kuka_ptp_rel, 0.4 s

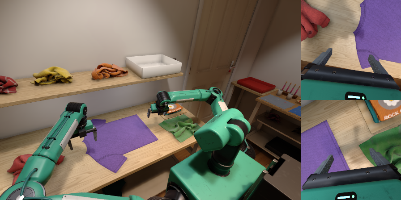R joints 110 32 -92 108 -97 96 -86, 590 -119 125, 41 -15 -90, -32 -95 1, 110. L joints 124 59 -109 98 108 -98 37, 565 379 138, 0 0 -100, 0 -100 0, 110. Torso joints 391. Base. Camera -82 442 757, 69 -51 -51, -56 -83 7

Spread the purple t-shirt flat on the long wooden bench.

R: PTP_REL {A1 0.04, A2 0.27, A3 0.06, A4 0.27, A5 0.02, A6 -0.03, A7 0.03}
L: PTP_REL {A1 0.14, A2 -0.06, A3 0.05, A4 0.21, A5 0.04, A6 -0.08, A7 0.27}
SET_base({forward 34.9, left 94.1, turn_left -0.01})
